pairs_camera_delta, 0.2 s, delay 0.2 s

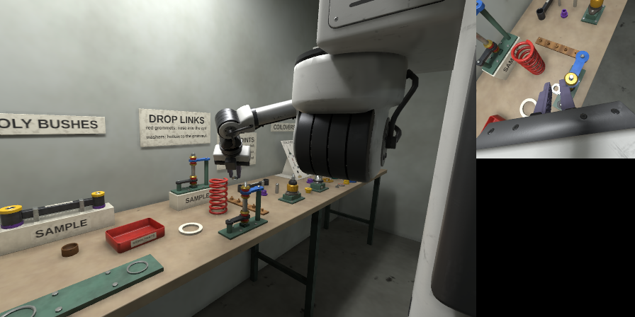R -11 53 772, 7 66 75, 99 4 -13, 16. Base. Camera 1119, 2 -99 -15

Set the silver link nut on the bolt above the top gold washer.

position x=+14 y=+0 z=+6 rotation rx=-0.8 ry=-0.1 rz=+0.3 grip=-16 | base forward=+0 left=+0 turn_left=+0.0
